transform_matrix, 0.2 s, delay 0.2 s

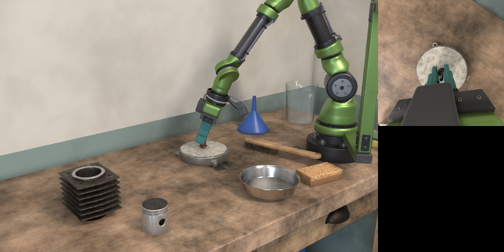R 403 68 60, 35 -2 -94, -5 -100 0, 16. Camera 250 1325 509, 14 -94 -31, -99 -14 -2
matrix: 0.937 -0.050 0.347 0.403 -0.046 -0.999 -0.019 0.068 0.347 0.001 -0.938 0.060; gripper: 0.016

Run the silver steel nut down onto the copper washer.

matrix: 0.923 -0.176 0.341 0.403 -0.165 -0.984 -0.061 0.067 0.346 0.000 -0.938 0.053; gripper: 0.000
